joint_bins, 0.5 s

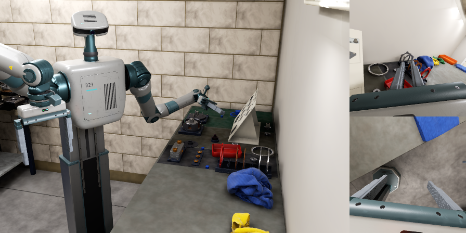R joints -19 131 21 119 123 -69 37, 466 -380 415, 0 0 -100, 0 -100 0, 128. L joints -32 27 86 86 115 -85 -45, 202 749 230, 98 -14 -15, -6 -89 46, 17. Torso joints 856. Base. Camera 1428 -695 880, -71 62 -34, 66 75 1

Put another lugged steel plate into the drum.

128 128 128 128 128 128 128 255 147 176 80 118 117 121 105 35 128 128 128 128
